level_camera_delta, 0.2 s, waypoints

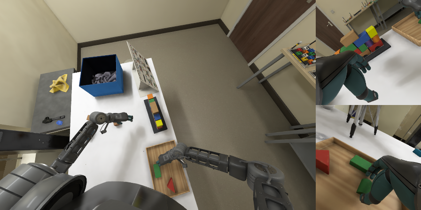R 52 872 -108, 6 98 -19, -95 0 -30, 50, tips 15 15 124, 24 80 125, 7 80 125, -10 41 66. L -240 789 173, 2 100 0, -94 1 -33, 62, tips 15 -8 125, 24 -85 126, 7 -85 126, -10 -40 66. Base. Head 17 69. Camera 904, 0 93 36, 100 0 0

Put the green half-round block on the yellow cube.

R500510500501499500502t500499500i500500500m500501500r500500500 L499500500500500500501t500500500i500500500m500500500r500500500 B500500500 E503499
